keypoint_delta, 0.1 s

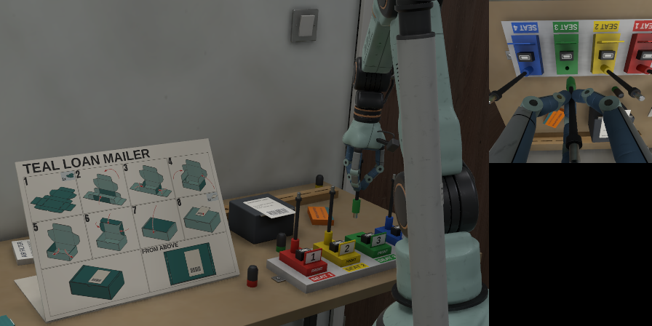R 289 537 1595, -1 100 -1, -100 -1 -6, 3, tips 0 -8 146, 9 6 146, -9 5 147. Base. Camera 702, 2 30 95, 100 -5 0

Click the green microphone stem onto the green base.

R512519496498501500507501501t500508495i488495494m512493493
